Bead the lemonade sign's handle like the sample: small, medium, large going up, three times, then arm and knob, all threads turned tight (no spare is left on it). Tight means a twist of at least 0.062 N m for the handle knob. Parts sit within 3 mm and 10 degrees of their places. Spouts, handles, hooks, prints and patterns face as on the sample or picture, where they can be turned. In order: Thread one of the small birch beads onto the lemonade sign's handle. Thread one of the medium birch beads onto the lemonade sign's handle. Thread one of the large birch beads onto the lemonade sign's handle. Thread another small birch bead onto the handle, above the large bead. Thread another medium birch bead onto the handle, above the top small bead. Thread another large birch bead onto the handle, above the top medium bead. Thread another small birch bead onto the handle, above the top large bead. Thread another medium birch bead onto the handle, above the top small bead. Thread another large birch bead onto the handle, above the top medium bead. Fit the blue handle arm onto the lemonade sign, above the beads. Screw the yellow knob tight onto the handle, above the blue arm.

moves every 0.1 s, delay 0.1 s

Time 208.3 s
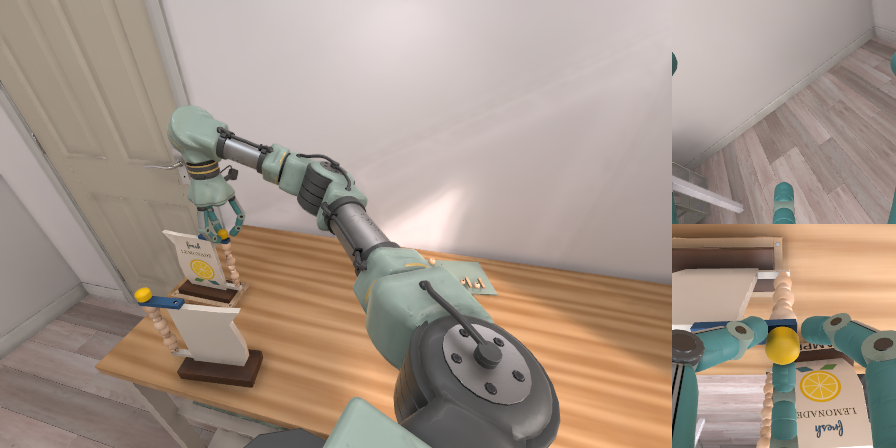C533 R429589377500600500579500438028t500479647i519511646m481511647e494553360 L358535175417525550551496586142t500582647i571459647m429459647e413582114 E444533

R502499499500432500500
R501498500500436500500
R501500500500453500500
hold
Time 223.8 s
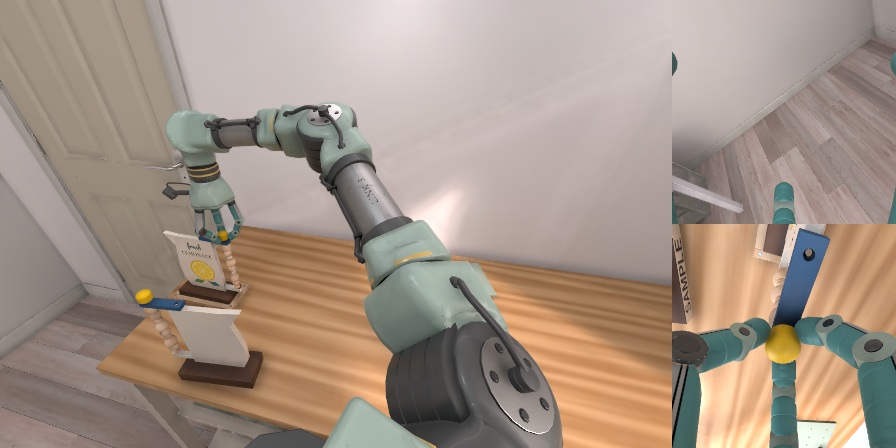C533 R429591377501600500562499579020t500481647i516507647m485509647e497527355 L358536175417525550551496586142t500582647i571459647m429459647e413583114 E444533

hold
R502498500500506500500i494500498m503496498
hold
hold
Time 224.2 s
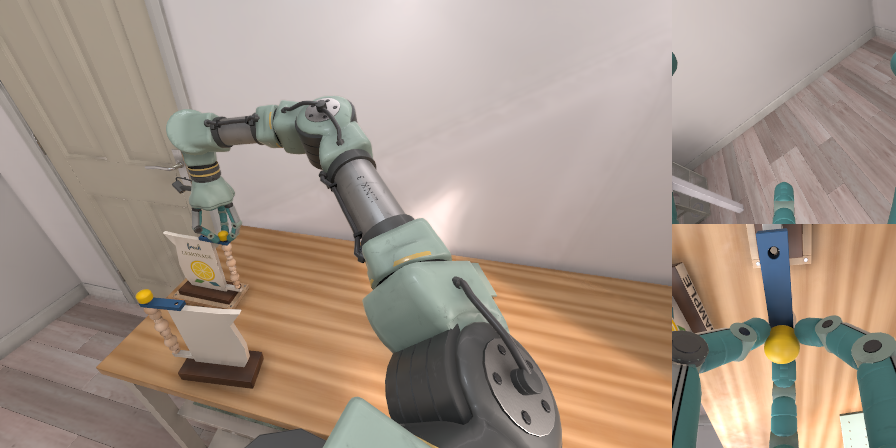C533 R430591377500600500574499567020t500481647i515509647m485508646e497526355 L358536175417525550551496586142t500582647i571459647m429459647e413583114 E444533

Rt500503499m502497499
Rt500501499i498499499m501499499
Rt500499500i501500500m500501500
Rt500498500i502501500m498501500
Rt500497500i503501500m497502500
Rt500496500i504502500m496502500
Rt500496500i506503500m495503500
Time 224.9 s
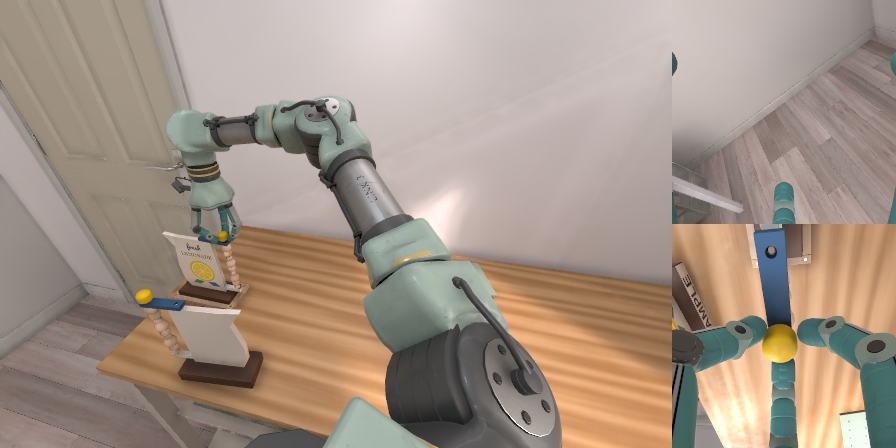C533 R429591377500600500574499568026t500477647i517511647m482510646e497525355 L358536175417525550551496586142t500582647i571459647m429459647e413583114 E444533

Rt500498500i504502500
hold
Rm499501500
hold
R502499499500498500500
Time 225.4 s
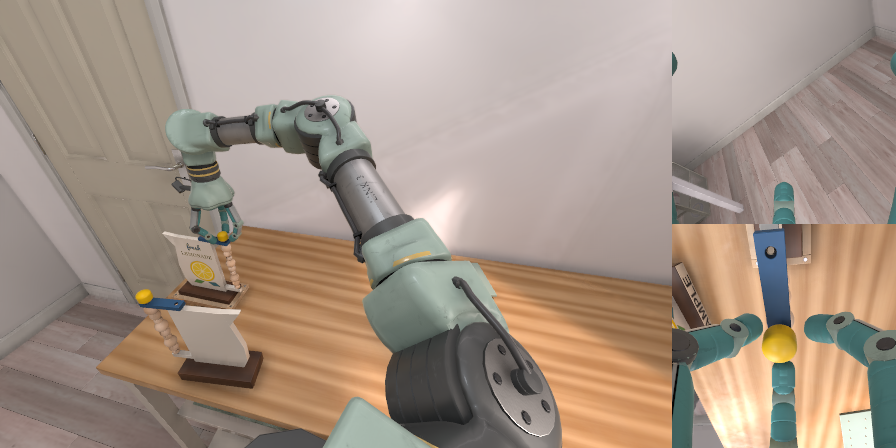C533 R429591377500600500574499568034t500475647i521513647m479512646e497525355 L358536175417525550551496586142t500582647i571459647m429459647e413583114 E444533

R502499499500495500500
R502499499500479500500
R501499500500459500500
R501499500499443500500
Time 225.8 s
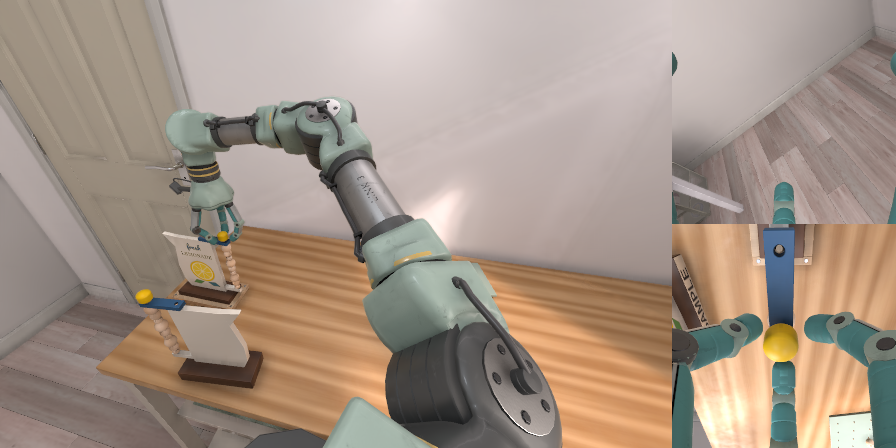C533 R430591377500600501559499581034t500475647i521513647m479512647e497527356 L358536175417525550551496586142t500582647i571459647m429459647e413583114 E444533

R501499500499435500500
R502499500499433500500
R502499500500433500500
R502499500500432500500
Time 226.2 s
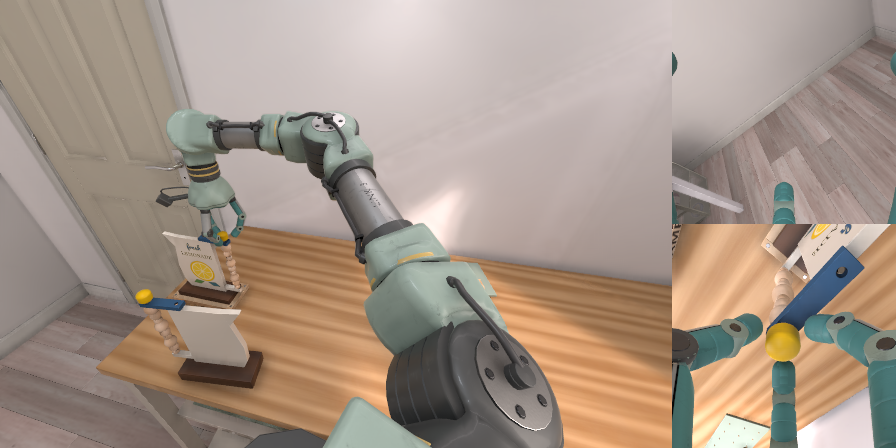C533 R430591377500600500488500599034t500475647i521513647m479512647e498533358 L358536175417525550551496586142t500582647i571459647m429459647e413583114 E444533

R501499500500432500500
R501499500500432500500
R501499500500432500500
R501499500500432500500
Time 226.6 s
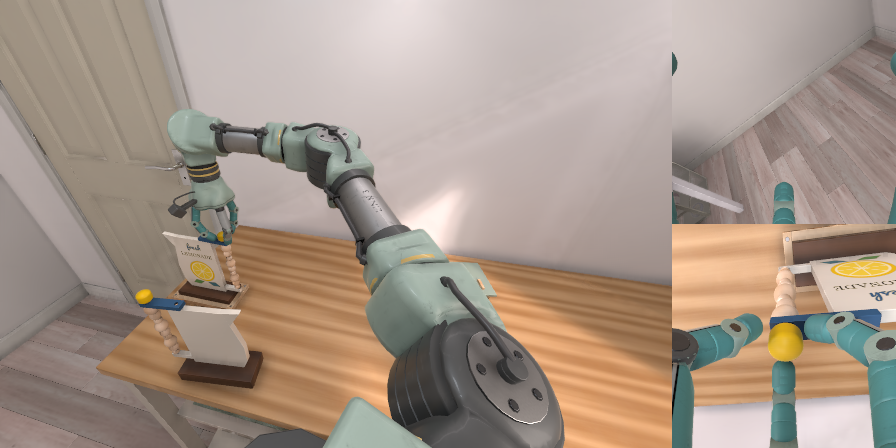C533 R429591377500600501428500570034t500475647i521513647m479512647e498537359 L358536175417525550551496586142t500582647i571459647m429459647e413583114 E444533

R501499500499432500500
R502499500500432500500
R502499500500433500500
R502499500500432500500
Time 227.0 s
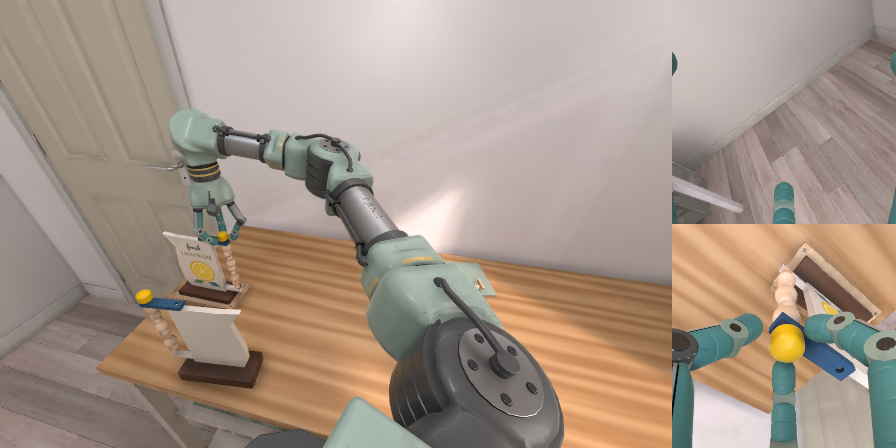C533 R430591377500600500401500489034t500475647i521513647m479512647e498543360 L358536175417525550551496586142t500582647i571459647m429459647e413583114 E444533

R501499500500432499500
R501499500500432499500
R501499499500432500500
R501499499500432500500
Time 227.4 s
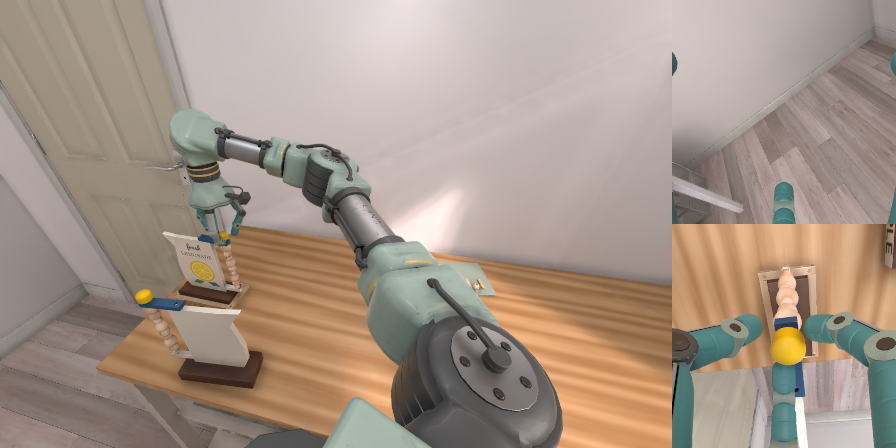C533 R430591377500600500437500422034t500475647i521513647m479512647e496548361 L358536175417525550551496586142t500582647i571459647m429459647e413583114 E444533

R501499499500432500500
R501499500500432500500
R501499500500433500500
R502499500500433500500e495507499
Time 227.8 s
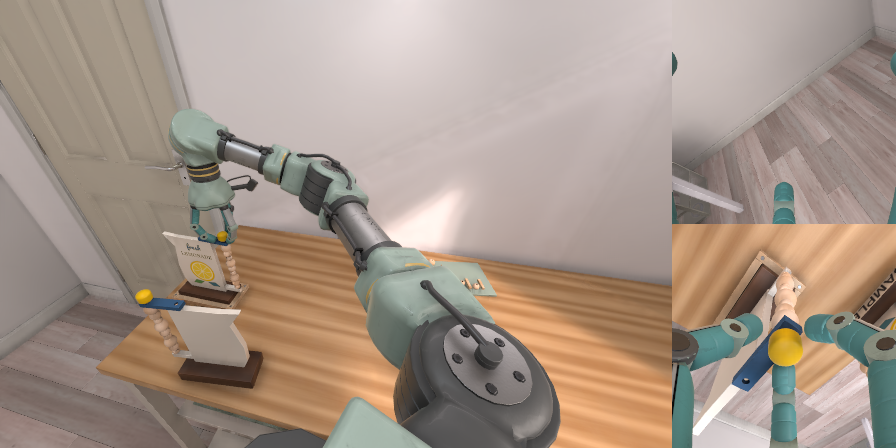C533 R429591377500600500510500400034t500475647i521513647m479512646e495553360 L358536175417525550551496586142t500582647i571459647m429459647e413583114 E444533

R502499500500432500500e498503499
R502498500500432500500e498501499
R502498500500432500500e498501499
R501498500500432500500e496500499
